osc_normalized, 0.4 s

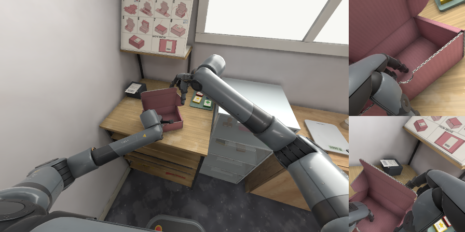R 626 62 998, -5 29 -96, 86 50 11, 70, tips 17 -13 122, 29 104 124, 6 44 75, -13 40 67. L 573 151 769, -4 -11 -99, -97 -25 7, 70, tips 17 13 122, 29 -102 125, 6 -44 74, -13 -40 67. Base. Camera 124 10 1377, 68 9 -73, 13 -99 0

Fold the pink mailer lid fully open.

[-0.193, -0.072, -0.137, 0.000, 0.000, 0.000, -0.44, 0.000, 0.000, 0.000, 0.003, 0.006, -0.003, 0.000, 0.000, 0.000, 0.000, 0.000, 0.000, 0.000, 0.000, 0.000, 0.000, 0.000, 0.000, -0.14, 0.000, 0.000, 0.000, 0.000, 0.000, 0.000, 0.000, 0.000, 0.000, 0.000, 0.000, 0.000, 0.000, 0.000, 0.000]
